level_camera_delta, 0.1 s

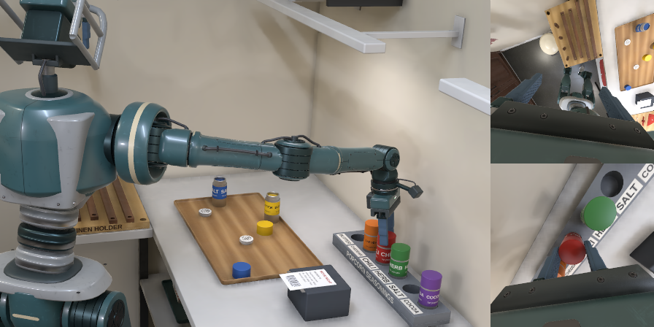R 393 827 1738, 12 99 -7, -43 -1 -90, 45. L -462 416 1991, 0 100 0, 97 0 -23, 110. Base. Camera 933, 1 35 94, 100 -4 0

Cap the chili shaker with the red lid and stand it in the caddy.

R500503500500500500490 L501500500500500500500 B500500500
